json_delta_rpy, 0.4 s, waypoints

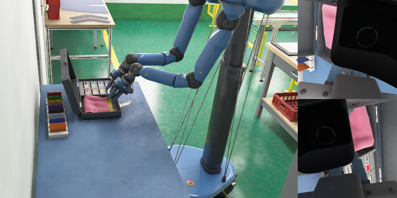R 612 -59 95, 58 12 -81, 81 0 58, 22. L 611 39 94, 58 -7 -81, -81 0 -58, 22. Base. Camera 873 1758 1102, -23 -83 -50, -97 22 8

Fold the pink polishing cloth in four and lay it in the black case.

{"right": {"position": {"x": -36.0, "y": 0.5, "z": 55.7}, "rotation": {"roll": 0.1, "pitch": 5.7, "yaw": 0.3}}, "left": {"position": {"x": -34.7, "y": 0.3, "z": 56.3}, "rotation": {"roll": -0.1, "pitch": 5.7, "yaw": -0.1}}}
